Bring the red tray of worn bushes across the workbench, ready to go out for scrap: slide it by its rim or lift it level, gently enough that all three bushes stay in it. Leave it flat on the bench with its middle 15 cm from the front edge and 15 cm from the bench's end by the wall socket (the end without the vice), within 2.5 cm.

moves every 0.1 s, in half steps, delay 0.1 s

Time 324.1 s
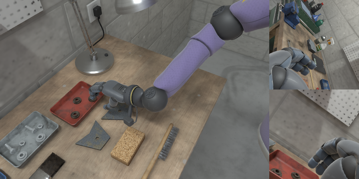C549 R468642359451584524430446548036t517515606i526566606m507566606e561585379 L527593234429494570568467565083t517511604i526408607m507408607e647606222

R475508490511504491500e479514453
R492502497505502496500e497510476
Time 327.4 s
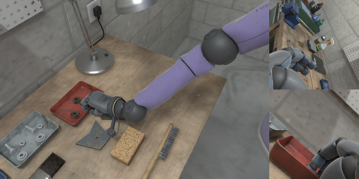C549 R459655363454584528428446544000t517530604i526545605m507545605e554588363 L527594234429494570568467565083t517511604i526408607m507408607e647606222

R508468499507500510500i500483490m500491496
R513460502506500509500i500482490m500490496
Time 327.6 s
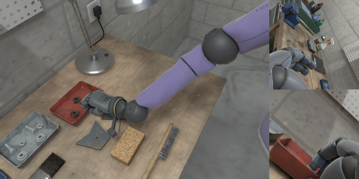C549 R460652363450581530431442542000t517531604i526545606m507545606e556588366 L527593234429494570568467565083t517511604i526408607m507408607e647606222

R518456503504500505500i500482489m500490495
R517466504
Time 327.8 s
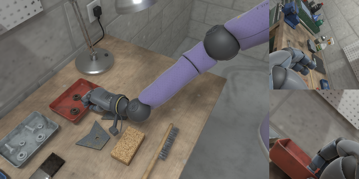C549 R461649363448580531432440542000t518532604i526545606m507545606e557588368 L527593234429494570568467565083t517511604i526408607m507408607e647606222

hold
R504494498
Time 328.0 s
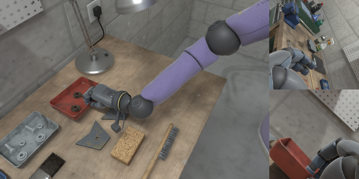C549 R462646364448580532432440541000t518532604i526545606m507545606e558587372 L527593234429494570568467565083t517511604i526408607m507408607e647606222

R502496497
hold
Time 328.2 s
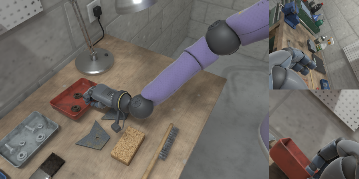C549 R462646363449580531432440541000t518532604i526545606m507545606e559587372 L527594234429494570568467565083t517511604i526408607m507408607e647606222

R500500497502500501500
R495504497506500499500
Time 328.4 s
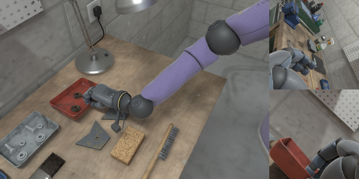C549 R462646363449580532432440541000t518532604i526545606m507545606e559587372 L527594234429494570568467565083t517511604i526408607m507408607e647606222

R492512494508500496500
R489518495511500495500
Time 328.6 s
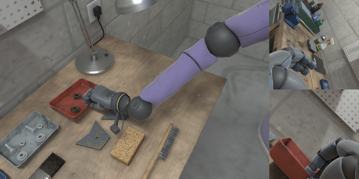C549 R461648363449580533431439540000t518532604i526545606m507545606e558588370 L527593234429494570568467565083t517511604i526408607m507408607e647606222

R490522493511500495500t502519491i500481487m500489493
R493520495507500497500
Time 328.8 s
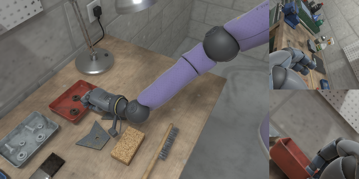C549 R460651363451579537430439537000t518532604i526545606m507545606e556588366 L527594234429494570568467565083t517511604i526408607m507408607e647606222

R497514498504500498500
R501508498
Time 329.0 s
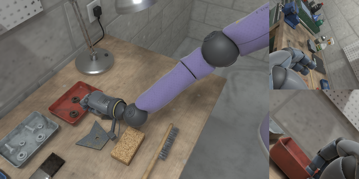C549 R459653362452579538429440536000t517532603i526545606m507545606e554588362 L527594234429494570568467565083t517511604i526408607m507408607e647606222

R503502500498500499500t501510496i500490494m500494497
R504498501496500499500t501500500i500501500m500501500
